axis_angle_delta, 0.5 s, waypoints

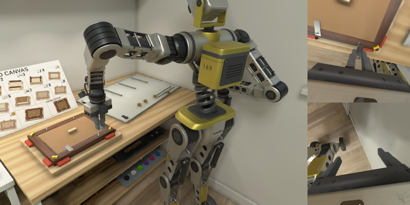R 112 -308 -16, -1 -20 -98, 11 -97 20, 110. L 161 461 104, 0 0 -100, 31 -95 0, 17. Base. Camera -622 699 637, 74 -49 -46, -54 -84 4

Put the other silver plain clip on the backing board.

right position: 0.0 0.0 0.0
left position: -0.3 0.4 -0.5; rotation: 0.20 0.11 -0.97 0.6; gripper: 0.0
base: 0.0 0.0 0.0
